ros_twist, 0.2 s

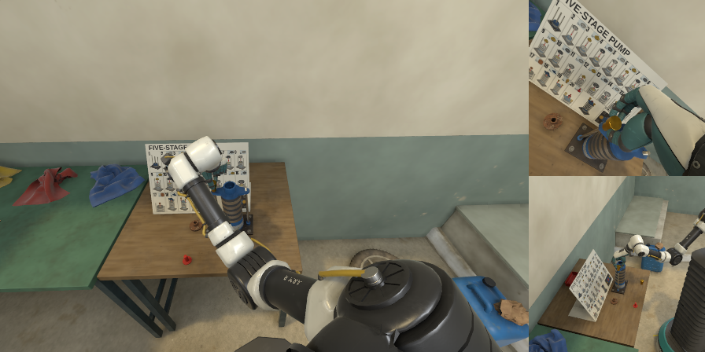R 590 -297 244, 2 1 -100, 81 -59 1, 19, tips 14 30 124, 24 64 125, 6 64 125, -10 41 56, -22 41 51. Base. Head -42 41. Camera 56 -60 756, 57 -50 -65, -67 -75 0

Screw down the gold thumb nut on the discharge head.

twist: {linear: {x: 0.000, y: 0.000, z: 0.000}, angular: {x: 0.03, y: 0.01, z: -2.07}}
gripper: {position: 0.005}
thumb: {thumb_x: 0.006, thumb_y: -0.001, thumb_z: -0.001}
index: {index_x: 0.000, index_y: 0.000, index_z: 0.000}
middle: {middle_x: 0.000, middle_y: 0.000, middle_z: 0.000}
ring: {ring_x: -0.001, ring_y: 0.006, ring_z: -0.003}
little: {little_x: -0.002, little_y: 0.006, little_z: -0.002}
cmd_vel: {linear: {x: 0.000, y: 0.000}, angular: {z: 0.00}}
head: {pan: 0.00, tilt: 0.00}
